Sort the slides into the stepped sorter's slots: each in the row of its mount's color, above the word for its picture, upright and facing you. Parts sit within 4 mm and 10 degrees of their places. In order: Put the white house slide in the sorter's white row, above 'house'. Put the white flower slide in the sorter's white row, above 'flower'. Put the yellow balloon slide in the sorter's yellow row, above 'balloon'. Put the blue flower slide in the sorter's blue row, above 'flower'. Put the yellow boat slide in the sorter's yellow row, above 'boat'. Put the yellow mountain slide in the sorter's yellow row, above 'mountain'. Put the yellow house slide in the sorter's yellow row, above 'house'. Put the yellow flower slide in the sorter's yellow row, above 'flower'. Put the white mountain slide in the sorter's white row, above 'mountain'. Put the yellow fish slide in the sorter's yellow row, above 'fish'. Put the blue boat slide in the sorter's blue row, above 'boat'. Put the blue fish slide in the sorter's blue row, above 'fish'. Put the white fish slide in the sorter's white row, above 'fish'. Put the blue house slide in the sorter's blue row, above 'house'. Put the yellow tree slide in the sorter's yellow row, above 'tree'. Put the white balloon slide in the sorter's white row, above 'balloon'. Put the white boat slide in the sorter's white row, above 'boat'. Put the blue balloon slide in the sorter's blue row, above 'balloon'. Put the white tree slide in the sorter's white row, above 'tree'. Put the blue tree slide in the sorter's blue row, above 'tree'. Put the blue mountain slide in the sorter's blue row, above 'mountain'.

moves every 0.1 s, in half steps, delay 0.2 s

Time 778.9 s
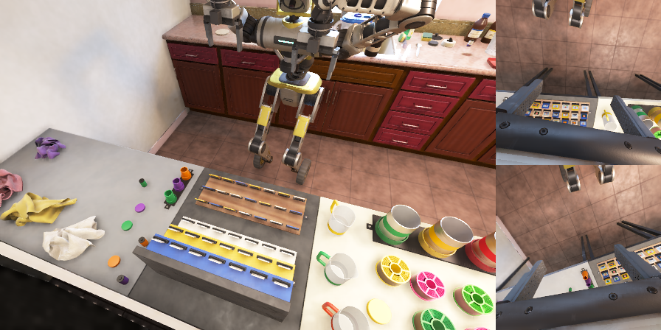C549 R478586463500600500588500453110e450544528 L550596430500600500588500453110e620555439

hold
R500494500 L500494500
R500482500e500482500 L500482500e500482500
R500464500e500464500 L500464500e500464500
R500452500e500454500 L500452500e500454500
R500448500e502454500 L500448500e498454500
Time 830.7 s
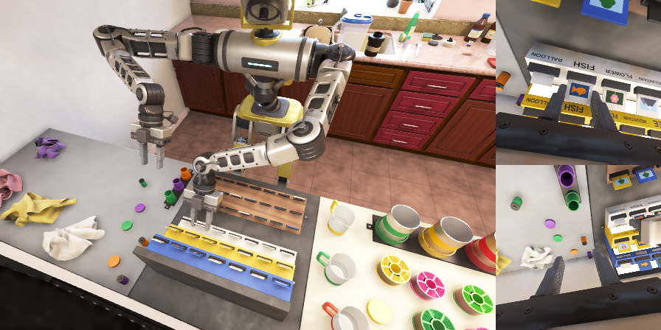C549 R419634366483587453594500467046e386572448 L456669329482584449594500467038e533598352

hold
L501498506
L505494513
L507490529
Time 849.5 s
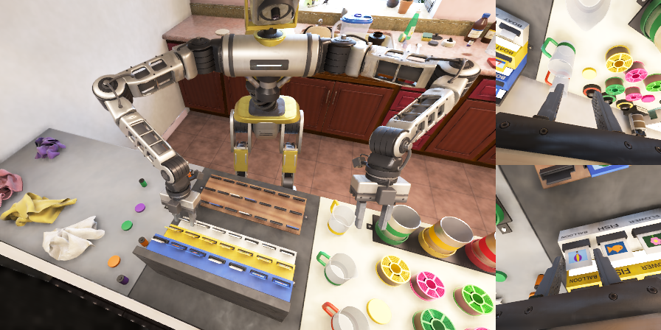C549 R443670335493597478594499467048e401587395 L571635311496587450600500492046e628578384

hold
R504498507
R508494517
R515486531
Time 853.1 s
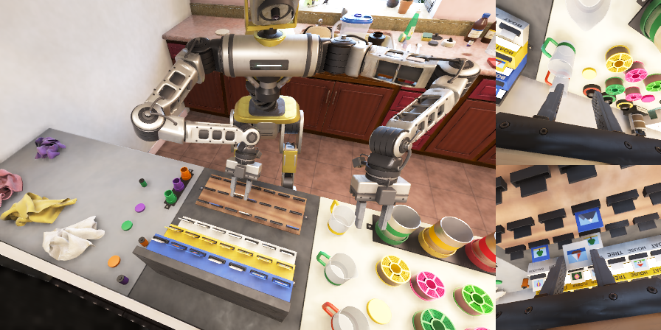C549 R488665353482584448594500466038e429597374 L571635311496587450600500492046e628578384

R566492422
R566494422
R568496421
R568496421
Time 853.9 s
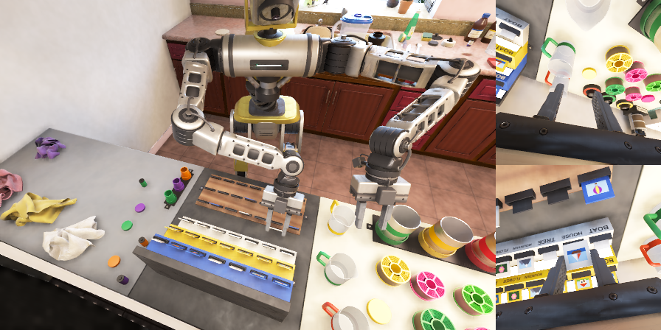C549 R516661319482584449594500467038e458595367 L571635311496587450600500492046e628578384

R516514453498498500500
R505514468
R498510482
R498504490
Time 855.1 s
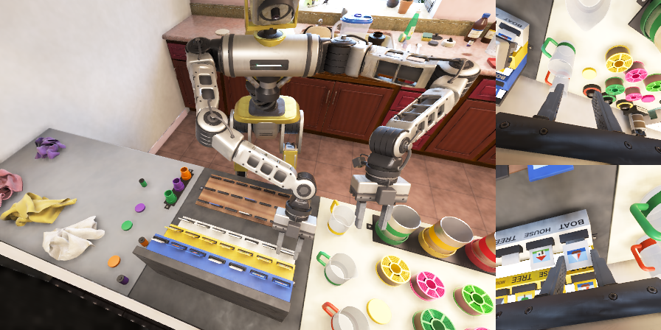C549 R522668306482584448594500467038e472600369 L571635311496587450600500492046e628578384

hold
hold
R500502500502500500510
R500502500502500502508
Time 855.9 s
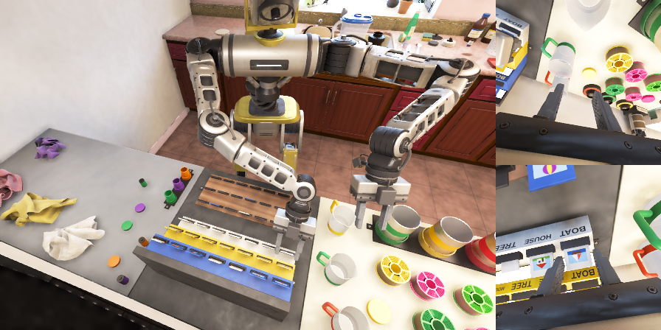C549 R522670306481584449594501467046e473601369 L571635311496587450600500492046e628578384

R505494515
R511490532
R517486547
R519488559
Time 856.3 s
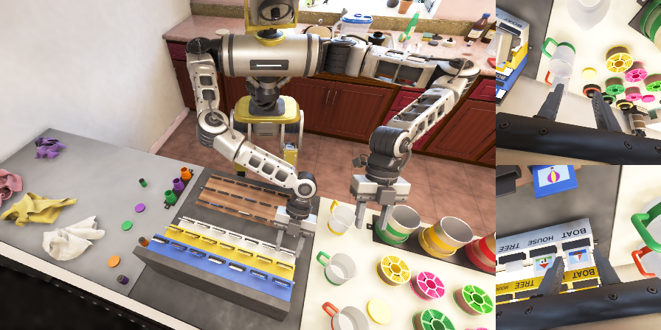C549 R523669309481584449594501467046e473601369 L571635311496587450600500492046e628578384

R523498567
R522518563502500500500
R518536551
R512544536
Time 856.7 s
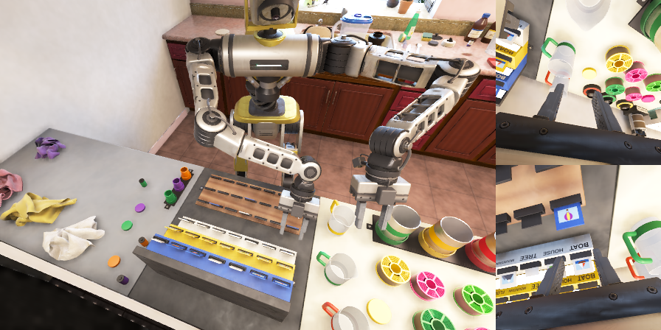C549 R528668322482584449594500467046e471599368 L571635311496587450600500492046e628578384

R510542525e511530512
R505532515
R502520510
hold
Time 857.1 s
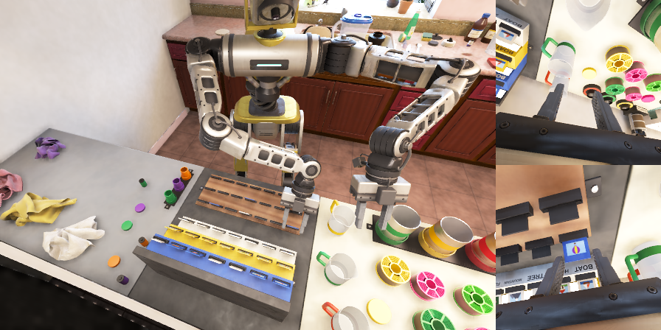C549 R530676329482584449594501467046e474604370 L571634311496587450600500492046e628578384

hold
R500500500
hold
R500500500500500500489
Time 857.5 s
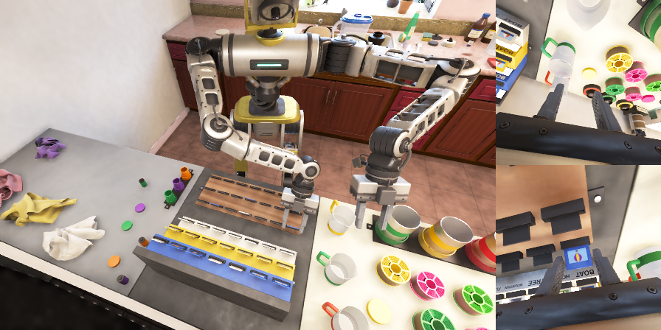C549 R530678330482584449594501467046e474606371 L571635311496587450600500492046e628578384

hold
hold
hold
R500498498 L500498500
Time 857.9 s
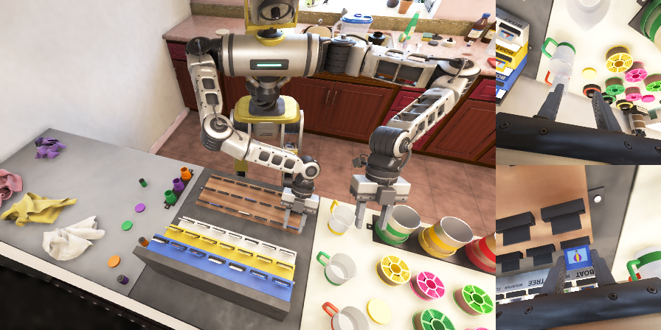C549 R530678330482584449594501467038e474606371 L571635311496587450600500492046e628578384

R499490496500500500496 L498490500
R496480493 L493482504
R488460492 L477480509500502500500
R475442491 L461484517500504500500
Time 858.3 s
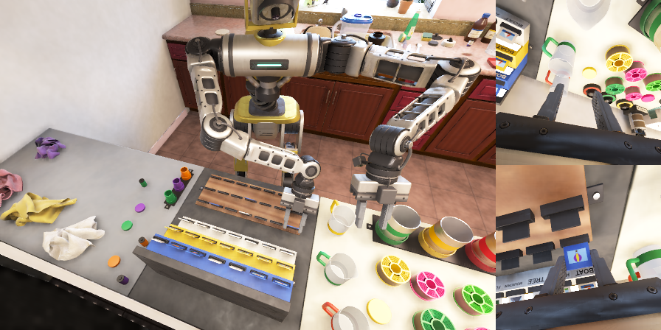C549 R530677329482584449594500467038e474606371 L571633311496587450600500492046e628578384

R450436489 L439500528498504500500
R425438486 L422516536498506500500
R406448482 L408528539498508500500
R398460482 L405534542498508500500e453506455
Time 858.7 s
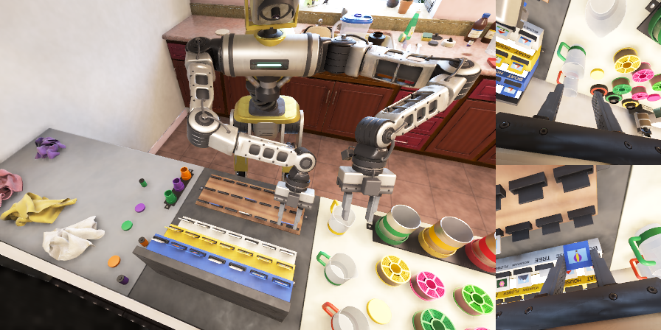C549 R522665327482584449594500467038e467599368 L561632316495586450599500490046e626577382

R393468481e397476509 L405538544498510500500e444508451
R393470481 L405536542498510500500e440516454
R393470481 L405536542498510500500e432524454
R393468481 L405536542498510500500e427524457
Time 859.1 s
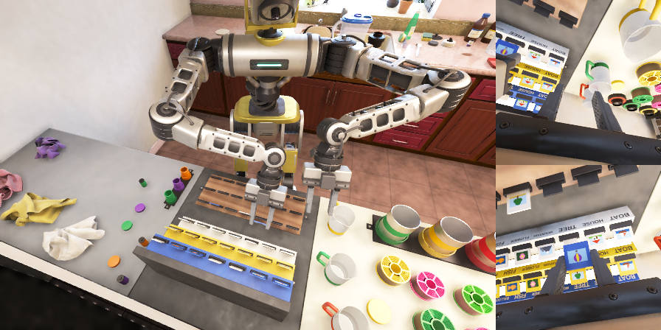C549 R500656324482584449594500467038e445591368 L540639325491586449599500483046e615579372

R393470481 L405538544498510500500e419524461
R393470481 L407540541498510502500e419528467
R393470481 L408542539498510502500e418532473
R394470483 L410550539498510500500e411538479
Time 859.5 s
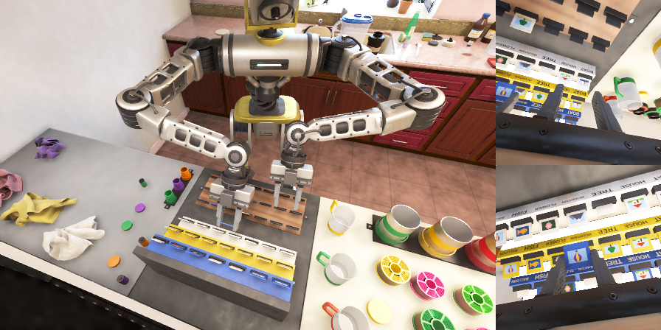C549 R477649320482584449594500467038e425586374 L520647334487585449597500476046e599584363

R393468481 L413556534498510500500
R393470481 L419564530498508500500
R399474480500502500500 L433570521498506500500
R409480477 L450572513
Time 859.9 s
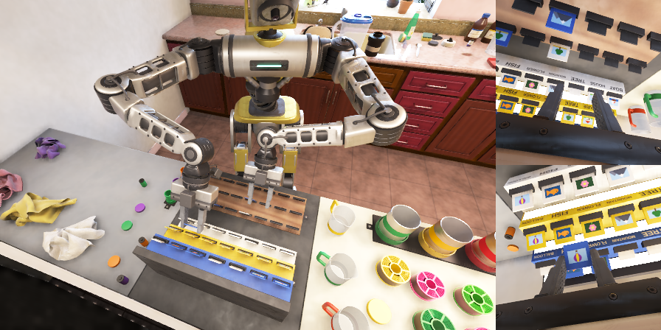C549 R454642316482584449594500467038e409582385 L501658342483584448595500469046e581592359

R426492473 L470564503500502502500e465536510
R447502473 L485554497
R470508476 L493538495
R486510483 L498524498
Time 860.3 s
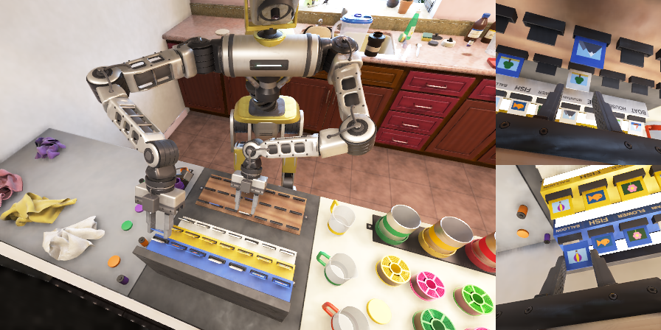C549 R436639311482584449594500466038e401580394 L491673344482584448594500467046e568603360

R496506491 L500510498
hold
R500500500
hold
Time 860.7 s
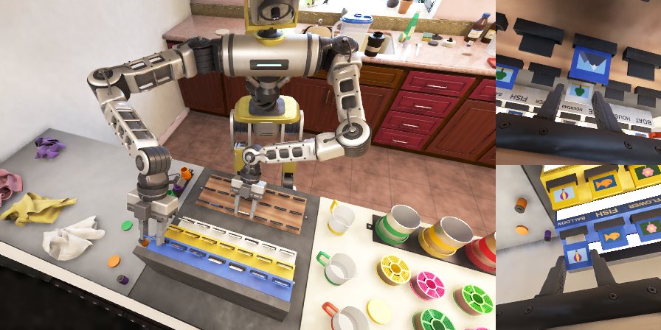C549 R433641308482584449594500466038e402581393 L490677344482584448594500467046e567606361

R500502500 L502500500
R500510502500498498500
R502520502
R503522503
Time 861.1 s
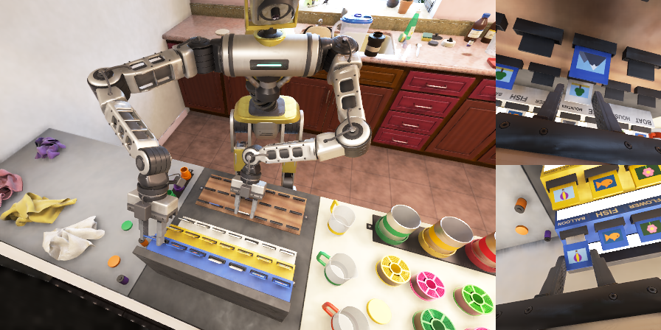C549 R433641308482584449594500466038e402581393 L490677344482584449594500467046e567606361

R503518505
R503510503
hold
hold
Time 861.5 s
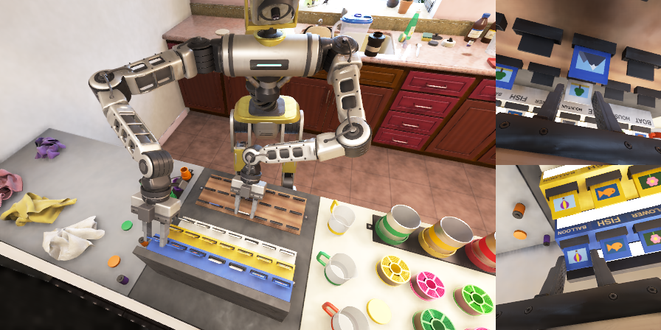C549 R433645309483584449594499467038e402583394 L491677344482584449594500467046e567606361

R500500500
R500500500500500500510 L500500500500500500489
R500500500500500500508
hold
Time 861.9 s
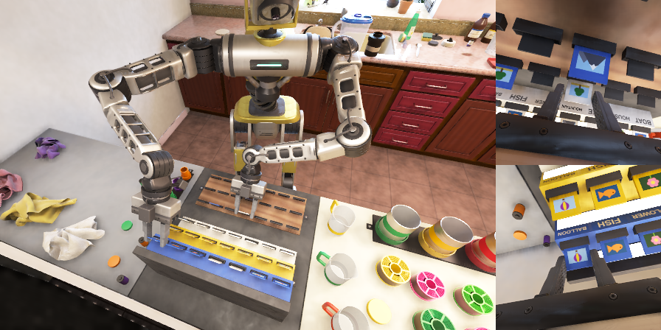C549 R433645309483584449594499467038e402583394 L491677344482584449594500467045e567606361

L502500500
R500500502 L502500500500500500496
R502498508 L500496498
R506496517 L499490496
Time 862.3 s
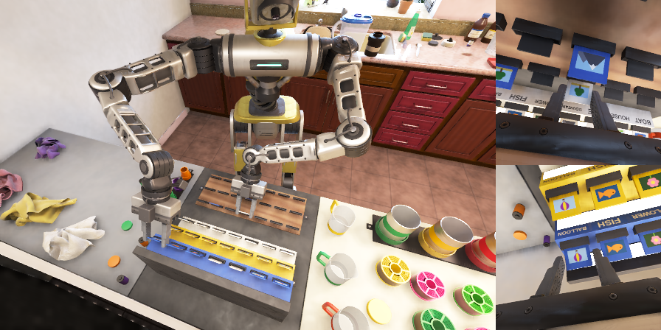C549 R433645309483584449594499467046e402583394 L491677344482584449594500467038e567606361

R516496533 L499480494
R525500548 L498472492
R535512564 L500460490
R544524576502500500500 L503456485e508466490
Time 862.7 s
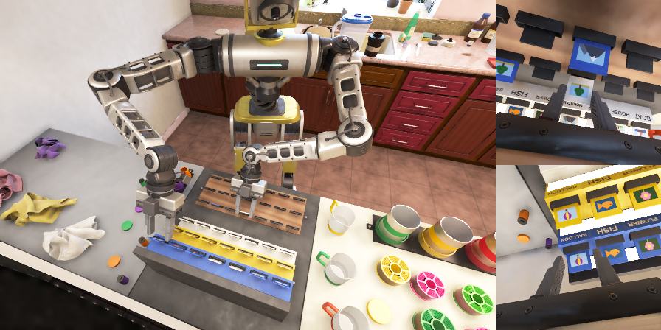C549 R436645314483584449594499467046e400583395 L490674343482584449594500467038e568605361

R552536578504500499500e498510502 L506456472
R554544578506500499500e506512492 L512462461
R556546578508500498500 L517472447
R556548578508500498500 L517482441
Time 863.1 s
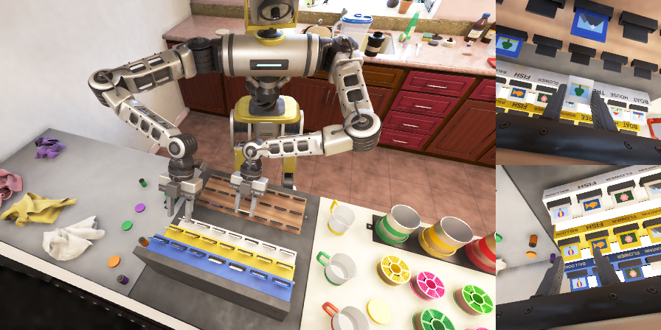C549 R446650330483585450594500467046e398584398 L491665338482584449594500467038e569598359

R553552574506500499500 L517490437
R550556569504500499500 L513496440
R541562556504500499500 L509502447
R532564542 L504506456
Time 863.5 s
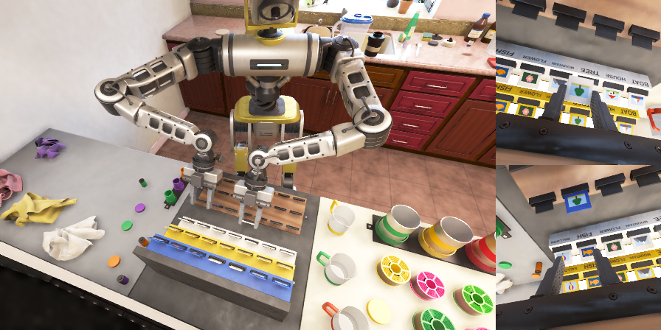C549 R458661346484587454594500467046e401590395 L495662325482584449594500467038e573595358

R519560522 L501510467
R510550508 L498510474
R502534500 L498508482
R500520498 L496506491
